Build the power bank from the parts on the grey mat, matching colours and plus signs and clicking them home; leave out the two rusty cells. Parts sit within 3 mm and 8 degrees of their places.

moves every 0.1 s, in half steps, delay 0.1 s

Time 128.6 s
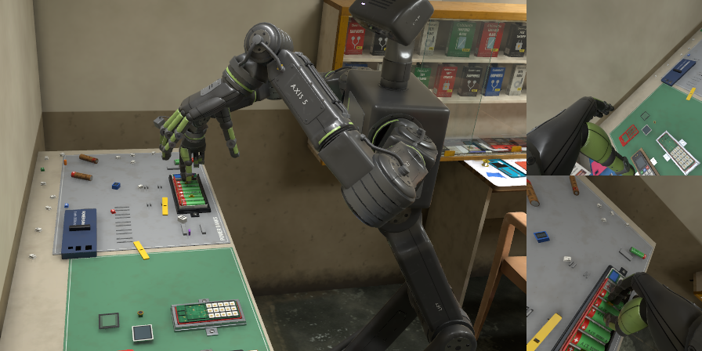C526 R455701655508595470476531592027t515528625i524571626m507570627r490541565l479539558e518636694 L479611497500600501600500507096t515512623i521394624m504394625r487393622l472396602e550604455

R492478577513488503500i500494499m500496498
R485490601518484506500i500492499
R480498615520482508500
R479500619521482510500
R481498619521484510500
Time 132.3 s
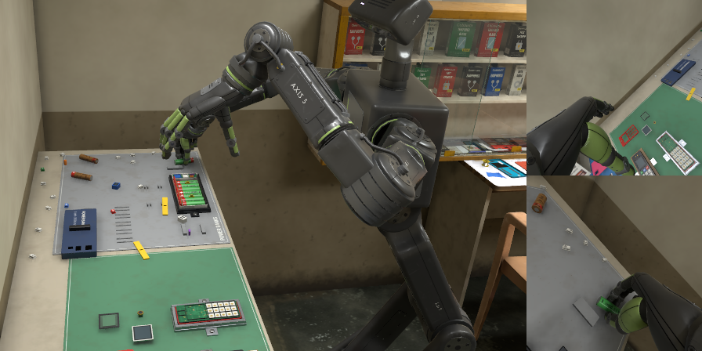C526 R446709704500600500450500587013t515533624i523561626m506561626r490541563l479540558e529634703 L479611498500600501600500507096t515512623i521394624m504394625r487393622l472396602e551604455

Rl500500498
Rr500500497l500500498
R502494500
R502478500m500491496r500501497l500501498
R502460500500498500500
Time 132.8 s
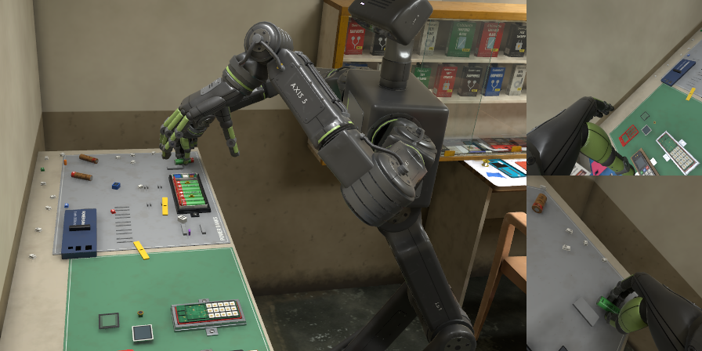C526 R446709704500600500450500587013t515533624i524561625m506560626r490541559l479540554e529634703 L479611498500600501600500507096t515512623i521394624m504394625r487393622l472396602e551604455

R503448497500492500500r500501498l500501498
R505446493500484500500
R505458487500476500500r499501498l500501498
R504472483500468500500
R504484479500458500500
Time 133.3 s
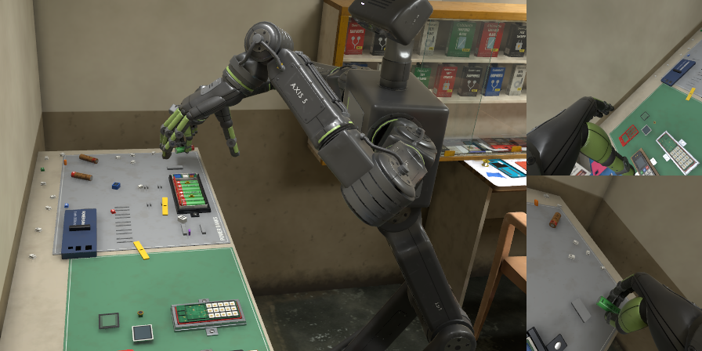C526 R447697702500600500438500579013t515533624i524561625m506560626r490542556l478542551e533630707 L479611498500600501600500507096t515512623i521394624m504394625r487393622l472396602e551604455

R505492476498448500500
R508498472498438500500
R509498467500430502500
R511498465500424502500
R510498463500422500500e518488508
